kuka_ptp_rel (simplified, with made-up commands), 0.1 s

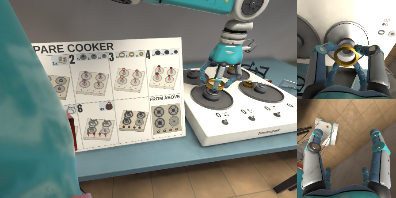R joints 90 103 -77 134 -70 85 -11, 304 -368 347, 1 1 -100, -49 -87 -1, 126, tips 0 -73 123, 72 0 123, 0 72 123, -72 0 123. L joints 66 40 -69 72 -102 81 -21, 539 222 122, 0 0 -100, 42 -91 0, 50, tips 0 31 123, 32 0 122, 0 -32 123, -31 0 123. Torso joints 536. Base. Head 52 38. Camera 130 68 343, 49 62 -61, 78 -62 0

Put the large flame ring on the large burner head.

L: PTP_REL {A1 -0.19, A2 -0.09, A3 -0.09, A4 -0.08, A5 -0.14, A6 -0.23, A7 -0.01}
L: GRIP(34.6)
